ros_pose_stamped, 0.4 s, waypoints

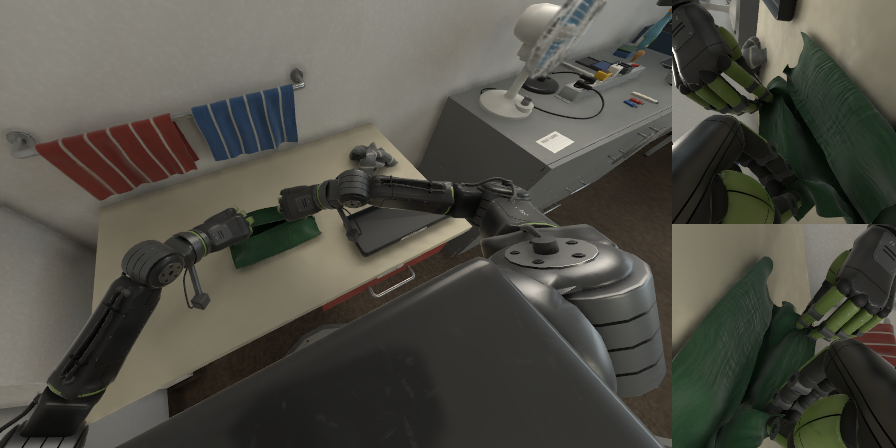R 469 -83 850, 68 6 -73, -1 100 7, 0, tips 16 41 124, 23 53 126, 4 50 125, -13 47 122, -28 49 110. L 468 64 850, 68 -5 -73, 1 100 -6, 0, tips 16 -42 123, 21 -56 126, 4 -56 125, -12 -50 122, -27 -52 109. Base. Head -26 57. Camera 85 -31 1347, 48 -23 -84, -44 -90 0
right_pose: {position: {x: 0.4687, y: -0.0830, z: 0.8496}, orientation: {x: 0.007, y: 0.930, z: 0.033, w: 0.365}}
right_gripper: {position: 0.0000}
right_thumb: {thumb_x: 0.0160, thumb_y: 0.0412, thumb_z: 0.1236}
right_index: {index_x: 0.0228, index_y: 0.0527, index_z: 0.1262}
right_middle: {middle_x: 0.0036, middle_y: 0.0503, middle_z: 0.1246}
right_ring: {ring_x: -0.0125, ring_y: 0.0472, ring_z: 0.1221}
right_little: {little_x: -0.0276, little_y: 0.0493, little_z: 0.1095}
left_pose: {position: {x: 0.4684, y: 0.0637, z: 0.8501}, orientation: {x: -0.008, y: 0.930, z: -0.029, w: 0.367}}
left_gripper: {position: 0.0000}
left_thumb: {thumb_x: 0.0163, thumb_y: -0.0420, thumb_z: 0.1230}
left_index: {index_x: 0.0212, index_y: -0.0563, index_z: 0.1257}
left_middle: {middle_x: 0.0044, middle_y: -0.0564, middle_z: 0.1249}
left_ring: {ring_x: -0.0125, ring_y: -0.0505, ring_z: 0.1218}
left_little: {little_x: -0.0275, little_y: -0.0524, little_z: 0.1092}
base: {forward: 0.0000, left: 0.0000, turn_left: 0.000}
head: {pan: -0.450, tilt: 1.001}

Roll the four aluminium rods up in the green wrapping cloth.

right_pose: {position: {x: 0.4463, y: -0.0833, z: 0.8446}, orientation: {x: 0.007, y: 0.920, z: 0.035, w: 0.390}}
right_thumb: {thumb_x: 0.0173, thumb_y: 0.0595, thumb_z: 0.1158}
right_index: {index_x: 0.0200, index_y: 0.0386, index_z: 0.1201}
right_middle: {middle_x: 0.0041, middle_y: 0.0463, middle_z: 0.1225}
right_ring: {ring_x: -0.0126, ring_y: 0.0472, ring_z: 0.1221}
right_little: {little_x: -0.0277, little_y: 0.0510, little_z: 0.1095}
left_pose: {position: {x: 0.4461, y: 0.0634, z: 0.8451}, orientation: {x: -0.009, y: 0.919, z: -0.027, w: 0.392}}
left_thumb: {thumb_x: 0.0179, thumb_y: -0.0629, thumb_z: 0.1134}
left_index: {index_x: 0.0197, index_y: -0.0423, index_z: 0.1201}
left_middle: {middle_x: 0.0043, middle_y: -0.0500, middle_z: 0.1217}
left_ring: {ring_x: -0.0125, ring_y: -0.0504, ring_z: 0.1218}
left_little: {little_x: -0.0274, little_y: -0.0523, little_z: 0.1092}
base: {forward: -0.0002, left: 0.0001, turn_left: 0.000}
